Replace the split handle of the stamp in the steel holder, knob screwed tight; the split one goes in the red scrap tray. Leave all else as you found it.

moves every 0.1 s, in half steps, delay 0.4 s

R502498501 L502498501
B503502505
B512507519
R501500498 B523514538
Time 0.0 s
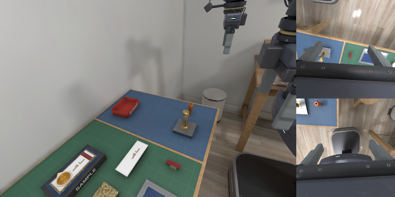C534 R580545398500600500538500592110e653495424 L562549307500600500462500408110e636490280

B532520553
B537524560
B538525563
B535522558
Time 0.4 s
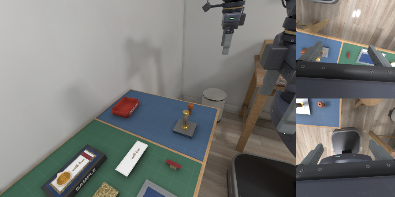C534 R576544394500600500535500594110e649495423 L561549302500600500465500406110e635490279

R506498501 B528517547
B517511529
hold
hold
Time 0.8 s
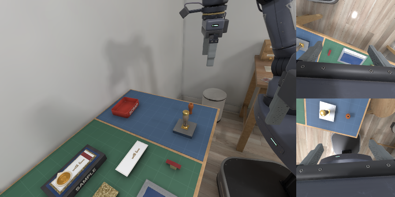C534 R550545370500600500518500598110e620495413 L552549278500600500482500402110e630490269

L505498504
hold
hold
hold
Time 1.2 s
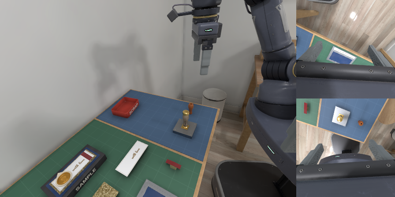C534 R542545359500600500511500599110e605495406 L550549267500600500489500401110e629490263

hold
R499506522497492505495 L499502522500514500500
R494516546497484512485 L493506543500528500494
R488524572495476520500 L488512572500546500500
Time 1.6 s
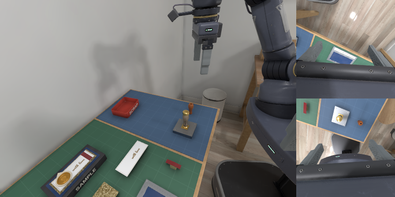C534 R542545360500600500511500599110e605495406 L550549267500600500489500401110e629490263

R485530588493470525475 L484516590499558502489
R482534600492466527500 L483520602499568502500
R482534600492466527485 L481518602500572500484
R485534599491464529500 L481520602502576501500
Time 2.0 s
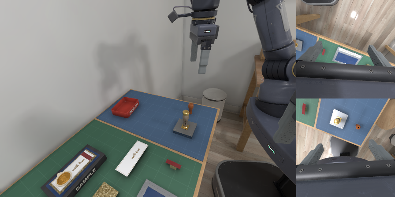C534 R541547366495600498503502600110e608494409 L549550273500600500476500403110e627490263

R486534597494464528490 L482520600502576501495
R485534599494464528500 L484522601500582500500
R483532598494464528490 L479524601500586500493
R483532598493466530500 L480526599502592501500
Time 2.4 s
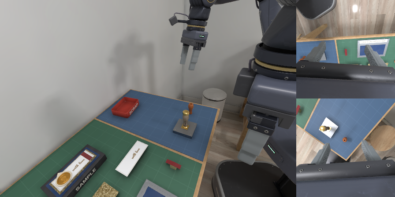C534 R537555386477597488478506597075e622493420 L545554294500600500432500427094e618490265

R485530593494466528495 L483528598502598501494
R490524573494472522500 L485528594502602501500
R492518554497480516500 L484530592500606500493
R498508528498488510500 L483530583500608500500
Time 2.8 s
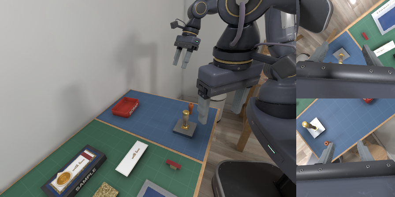C534 R533562407463589475452505588055e631493425 L540560316500600500402500480082e605492270

R501500507 L486530573502608501493
L489530561502608501500
L490530555502610501493
L492530545502608501500
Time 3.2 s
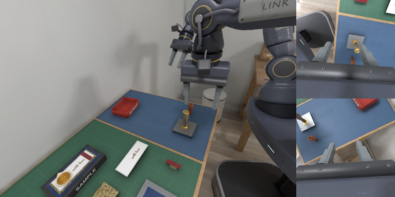C534 R530568422456582464438500578050e630495430 L536566336501600499416501554069e590497278

L495530535502610501493
L497530525502608501500
L499528517502602501497
L499522511500584500500
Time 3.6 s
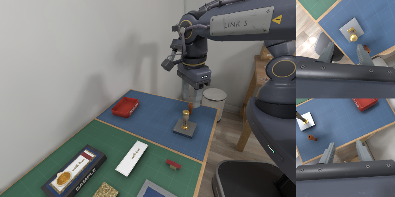C534 R530567422455582463437500577050e630496431 L533573349501600500479500598055e579504285

L500514504500560500500
L501508503500534500500
hold
hold
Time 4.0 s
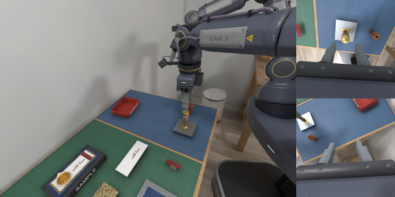C534 R530567422455582463437500577050e630496431 L532579355500600500553500585045e571511287

hold
hold
hold
L502498496
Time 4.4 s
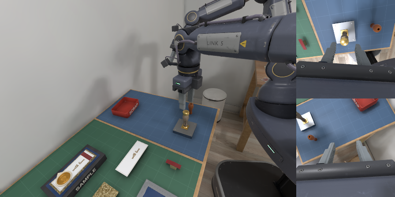C534 R530567422455582463437500577050e630496431 L532581355501600500569500572045e569513287

R504498497 L503498495
R504498495
hold
L503498499
hold
L501500498502500501495
L502512496
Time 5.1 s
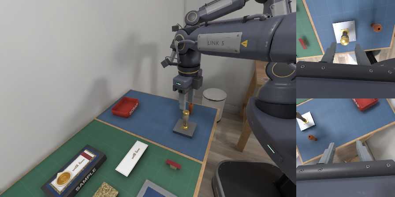C534 R531567422455582463437500577050e631496431 L532581355501600500569500572045e569513287

L500528496500500500492
R501498498 L500538496
L501538498e486516496
L504532497e486516496
L503528499
